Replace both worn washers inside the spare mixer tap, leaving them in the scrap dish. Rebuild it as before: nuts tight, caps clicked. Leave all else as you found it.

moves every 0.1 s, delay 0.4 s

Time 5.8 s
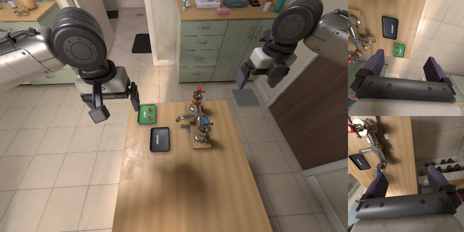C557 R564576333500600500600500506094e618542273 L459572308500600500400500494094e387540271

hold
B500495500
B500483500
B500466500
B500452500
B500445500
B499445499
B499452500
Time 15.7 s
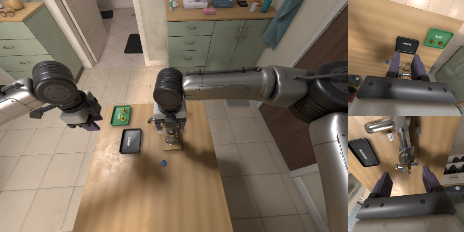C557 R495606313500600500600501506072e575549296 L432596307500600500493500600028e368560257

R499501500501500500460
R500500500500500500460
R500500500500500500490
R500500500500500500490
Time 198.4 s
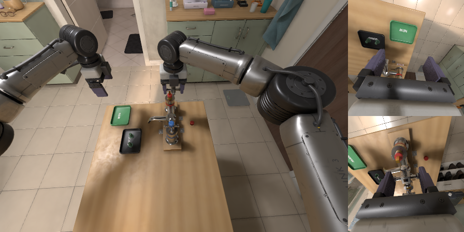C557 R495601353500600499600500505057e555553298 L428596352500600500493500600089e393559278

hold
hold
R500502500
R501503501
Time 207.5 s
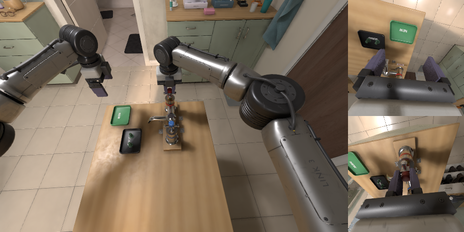C557 R493607356500600500600500507020e551558299 L428596352500600500493500600089e393560278

R500487500
R500486500
R500489500
R500495500
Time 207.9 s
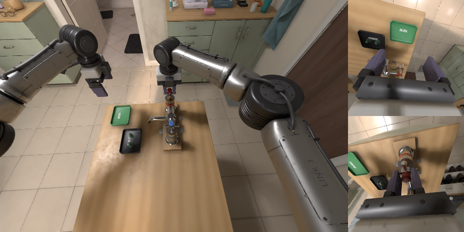C557 R493607356500600500600500507025e551558299 L428596352500600500493500600089e393560278

Re498495500
hold
R500500500500500500475
R500500500
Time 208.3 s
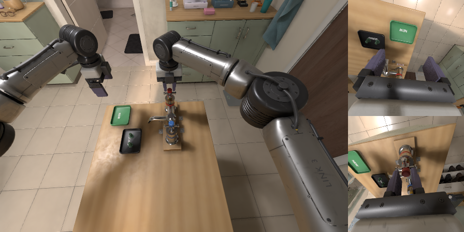C557 R493602356500600500600500507025e551555298 L428596352500600500493500600089e393560278

hold
hold
hold
hold
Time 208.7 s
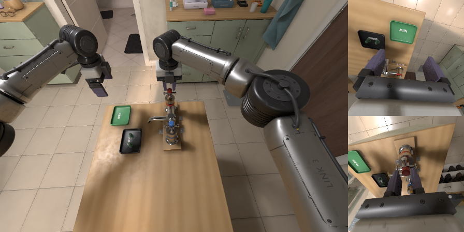C557 R493602356500600500600500507025e551555298 L428596352500600500493500600089e393560278

hold
hold
R500502500
R500506500
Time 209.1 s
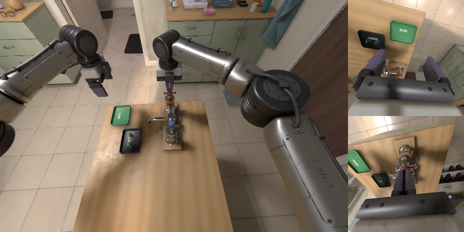C557 R493602356500600500600500507000e551555298 L428596352500600500493500600089e393560278

R500510500
R501512499
R501513498
R501518497
R501520496
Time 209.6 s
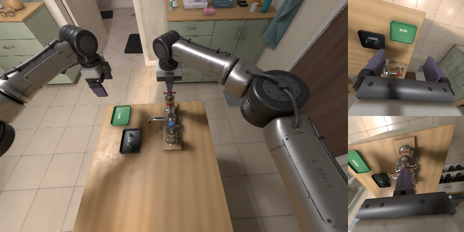C557 R493603356500600500600500507000e551556298 L428596352500600500493500600089e393560278

hold
hold
hold
R501511498
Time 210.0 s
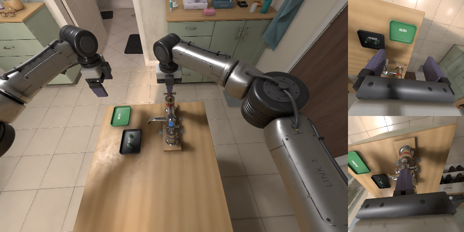C556 R493604356500600501600500507000e552556298 L428596352500600500493500600089e393560278

R500504499
R500500500
R500497500500500500528
hold
hold
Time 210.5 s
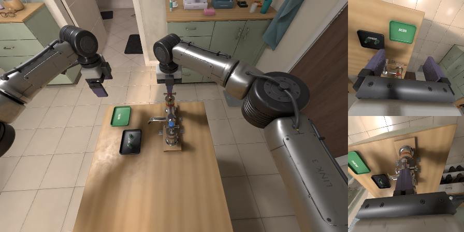C556 R493604356500600500600500507000e551556298 L428596352500600500493500600089e393560278

hold
hold
hold
hold
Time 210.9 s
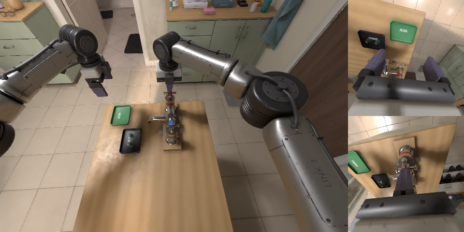C557 R493603356500600500600500507004e551556298 L428596352500600500493500600089e393560278

hold
hold
R500504500
R500508500
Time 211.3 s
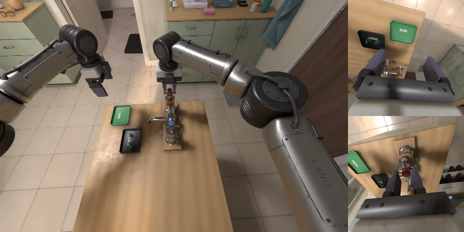C557 R493603356500600500600500507028e551556298 L428596352500600500493500600089e393560278

R500511500
R500510500
R500506500
hold
hold
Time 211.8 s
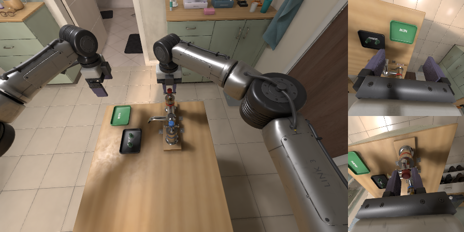C557 R493606356500600500600500507028e551557299 L428596352500600500493500600089e393560278

R500500500500500500472
hold
hold
hold
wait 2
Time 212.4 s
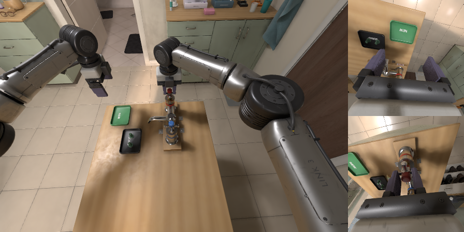C557 R493607356500600500600500507028e551558299 L428596352500600500493500600089e393560278

hold
R500498500
hold
hold
R500500500
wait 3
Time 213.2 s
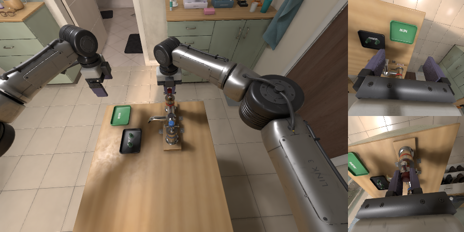C557 R493607356500600500600500507020e551558299 L428596352500600500493500600089e393560278

R500500500500500500510
R500500500500500500508
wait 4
R500495500500500500540
R500483500500500500540
R504469500500500500540
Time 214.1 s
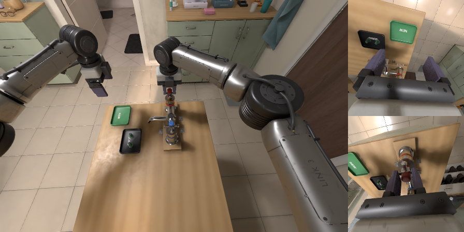C557 R493607356500600500600500507028e551558299 L428596352500600500493500600089e393560278

R515460501500500500540
R528460502500500500540
R539467503500500500540e529479498
R540476503
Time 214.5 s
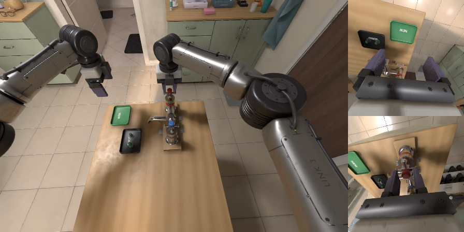C557 R493601356500600500600500507041e551555298 L428596352500600500493500600089e393560278

R533484502
R522489501
hold
hold
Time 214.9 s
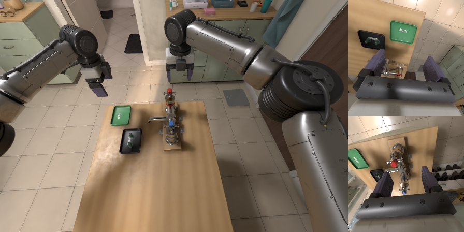C557 R507587357500600501600500507077e562547297 L428596352500600500493500600089e393560278

R500500500
hold
hold
hold
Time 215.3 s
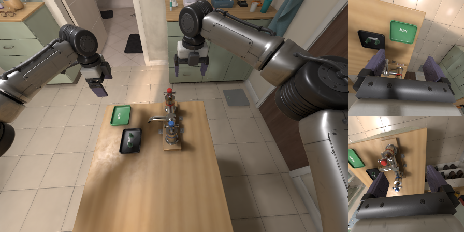C557 R513584358500600500600500507090e567546297 L428596352500600500493500600089e393560278

hold
hold
hold
hold
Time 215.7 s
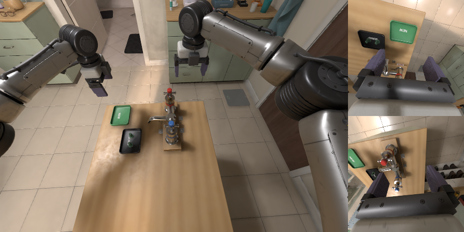C557 R513584358500600500600500507090e567546297 L428596352500600500493500600089e393560278

hold
hold
hold
hold
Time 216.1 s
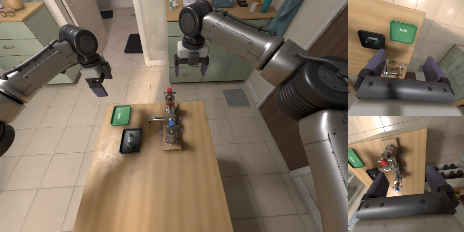C557 R513584358500600500600500507090e567546297 L428596352500600500493500600089e393560278

hold
hold
hold
hold
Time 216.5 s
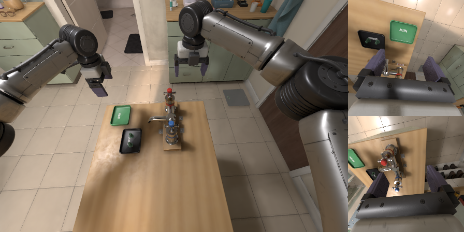C557 R513584358500600500600500507090e567546297 L428596352500600500493500600089e393560278

done
